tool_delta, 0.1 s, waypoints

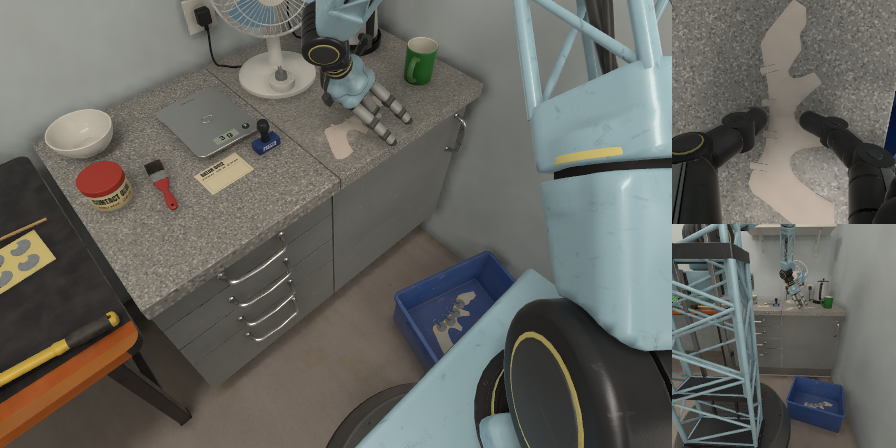R 48 627 813, 26 88 40, 77 6 -64, 30, tips 0 -28 176, 30 125 157, 0 25 178, -30 124 157. Camera 1406, 0 80 60, 100 0 0

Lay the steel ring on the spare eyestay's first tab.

R513493461503502514499t500500500i500500501m500500500r500500501
